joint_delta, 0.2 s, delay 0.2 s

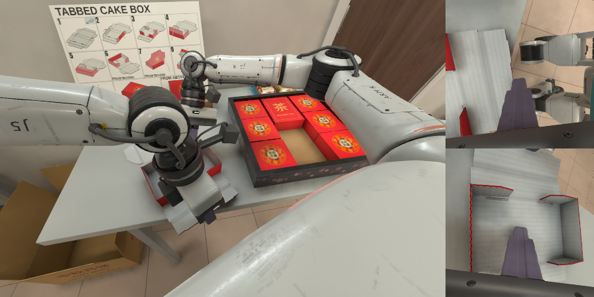R joints 87 37 -91 83 -57 87 -134, 427 -104 18, -40 40 -82, 12 91 39, 0. L joints 114 1 -105 107 -62 63 11, 266 -86 28, -15 -11 -98, -98 -7 16, 0. Torso joints 234. Base. Head -32 48. Camera 136 -41 402, 57 -35 -74, -53 -85 0

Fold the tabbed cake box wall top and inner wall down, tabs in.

R495497495498496498500500 L430562529417575557377500 B500500500 E501500
